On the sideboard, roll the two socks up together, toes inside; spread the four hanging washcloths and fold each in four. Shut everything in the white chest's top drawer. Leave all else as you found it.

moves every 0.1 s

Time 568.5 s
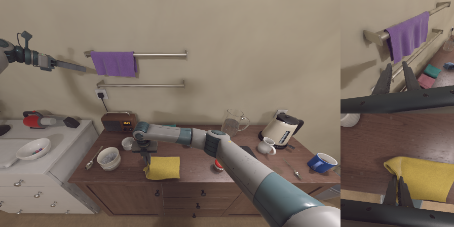C535 R465657348500600500600500499007e549592330 L376538421562542566572500431030e355540300 E500535

R518486499500500506500
R519488499500500507500
R520489499500500509500
R521491499499500509500
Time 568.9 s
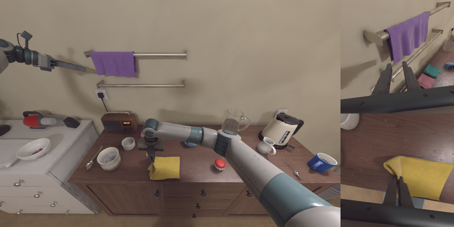C535 R471652348492600501600508499006e561593330 L376538421562542566572500431030e355540300 E500535

R521491499499500509500e537503496
R520492499500500509500
R520493499500500510500
R521494498500500510500
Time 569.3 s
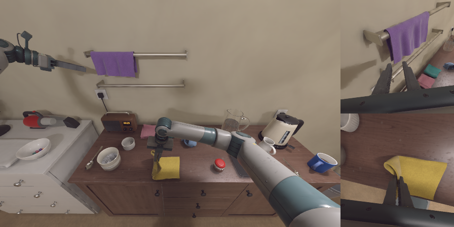C535 R479649348480598501598520499006e575594328 L376538421562542566572500431030e355540300 E500535

R521497499500500511500
R521500499500500511500
R521503499499500511500
R521503499499500510500
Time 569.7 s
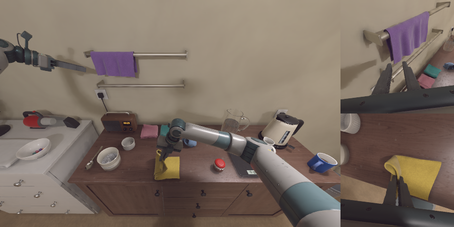C535 R486649348467594501594533499006e589598322 L376538421562542566572500431030e355540300 E500535

R521504499500500510500
R520505499500500510500
R520508499500500509500
R519510499500500508500
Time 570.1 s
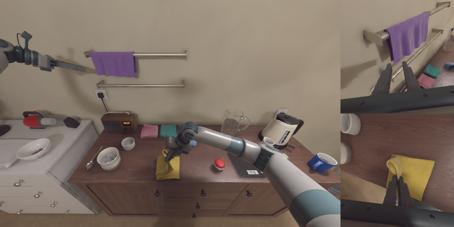C535 R493651348456590501590544499006e601602315 L376538421562542566572500431030e355540300 E500535

R519510499500500507500
R519511499500500507500
R519512499500500507500
R518513499500500507500
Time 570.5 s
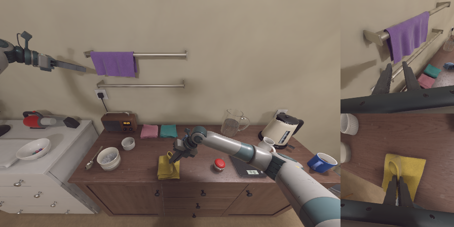C535 R500656348449586501586551499006e610606307 L376538421562542566572500431030e355540300 E500535

R517514499500500506500
R516514499500500505500
R513512499500500504500
R510508499501500503500
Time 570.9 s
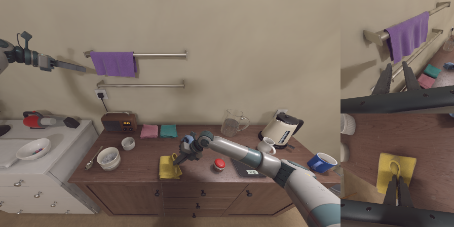C535 R505661348444583501583556499006e615608301 L376538421562542566572500431030e355540300 E500535

R506504499
R504501499500500501500
hold
hold
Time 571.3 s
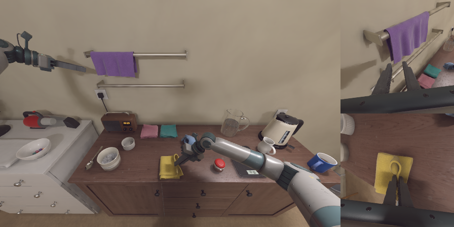C535 R507662348442582501582558499006e617609300 L376538421562542566572500431030e355540300 E500535

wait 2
R500499499
hold
R499499499
R500499499
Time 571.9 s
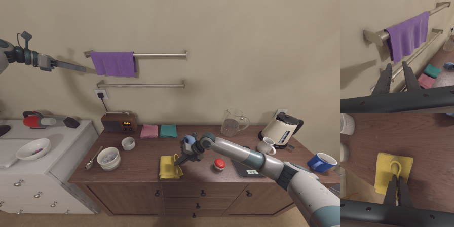C535 R507662348443582501582557499006e616609300 L376538421562542566572500431030e355540300 E500535

hold
hold
R496498499
R492497499
R492497499
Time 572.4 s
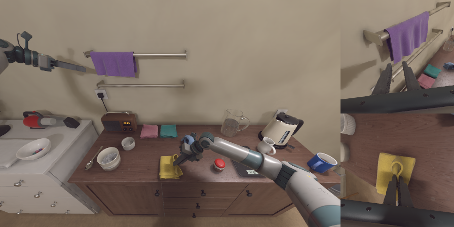C535 R505662348443582501582557499006e615609301 L376538421562542566572500431030e355540300 E500535

hold
hold
hold
R501498499500500501530
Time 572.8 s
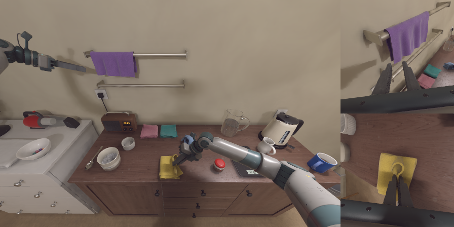C535 R504662348443582501582557499009e615609301 L376538421562542566572500431030e355540300 E500535

R501497499
hold
hold
hold
hold
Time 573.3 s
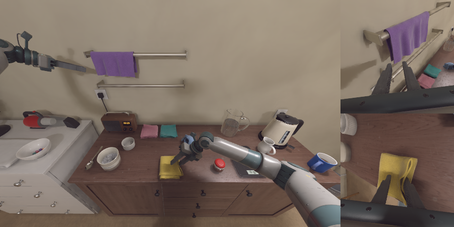C535 R504661348442581501581558499036e615609301 L376538421562542566572500431030e355540300 E500535

R506497499500500499500
R512495499500500497500e505491503
R518491499501500495500e507486505
R520487499501500492500
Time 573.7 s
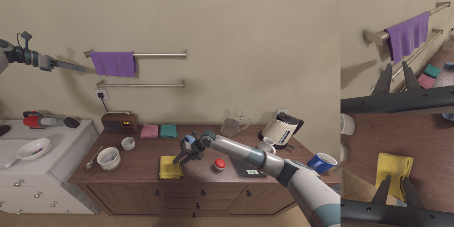C535 R508659348446584501584554499036e617606301 L376538421562542566572500431030e355540300 E500535

R519481499500500489500
R516478499500500487500
R510480499500500485500
R504485499500500485500
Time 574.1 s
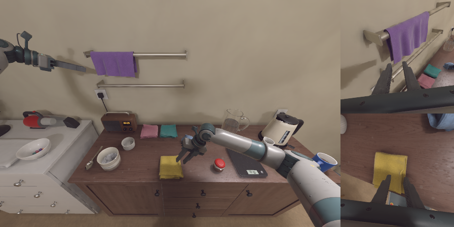C535 R513652347460592501592540499036e616599307 L376538421562542566572500431030e355540300 E500535

R499489499500500484500
R497492499500500484500
R495493499500500484500
R494495498500500485500
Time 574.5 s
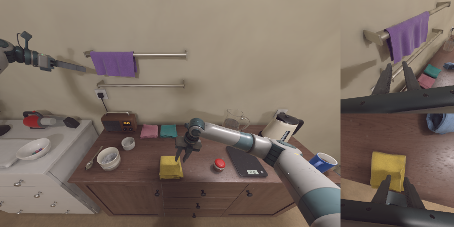C535 R512649347479598501598521499036e607594316 L376538421562542566572500431030e355540300 E500535

R489499497503500486500
R484503497506500488500
R480506496508501489500
R479507497509501491500
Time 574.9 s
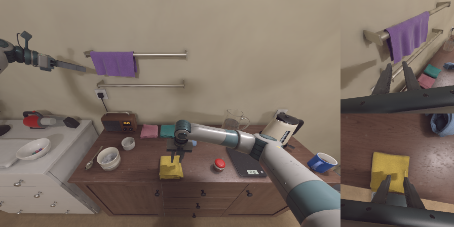C535 R506651347494600507600506499036e594592323 L376538421562542566572500431030e355540300 E500535

R482506497508501493500
R487505497506500495500
R493502498503500497500
hold
